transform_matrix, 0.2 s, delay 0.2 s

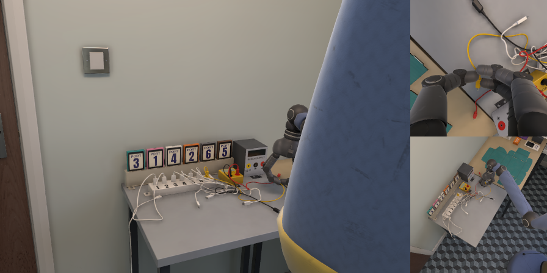R 684 -675 43, 8 15 -98, 84 51 15, 0, tips 0 -10 159, 15 5 158, -15 13 160. Base. Camera 47 349 602, 67 -67 -31, -69 -72 4
matrix: -0.528 0.845 0.084 0.684 0.844 0.513 0.155 -0.675 0.087 0.153 -0.984 0.043; gripper: 0.000; thumb: 0.000 -0.010 0.159; index: 0.015 0.005 0.158; middle: -0.015 0.013 0.160
base: 0.000 0.000 0.000

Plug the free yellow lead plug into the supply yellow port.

matrix: -0.920 0.374 0.119 0.744 0.391 0.895 0.214 -0.669 -0.026 0.243 -0.970 0.046; thumb: 0.000 0.004 0.149; index: 0.015 -0.002 0.154; middle: -0.015 -0.001 0.153
